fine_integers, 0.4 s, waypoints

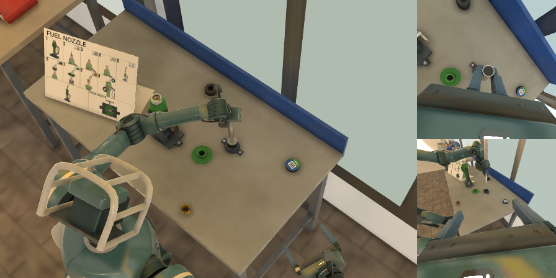R 451 -337 327, 32 89 -33, 94 -27 19, 110. L 642 191 174, 38 20 -90, 64 -76 11, 20. Base. Camera -38 -640 1826, 29 43 -86, 74 -67 -8
45134,-33727,32717,-16573,-14270,-13488,11000,64236,19095,17444,-28197,-10686,-6798,1990,0,0,0

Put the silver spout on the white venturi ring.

45120,-33715,32728,-16574,-14273,-13489,11000,63297,16897,23046,-31166,-5870,-9038,0,-1,0,0
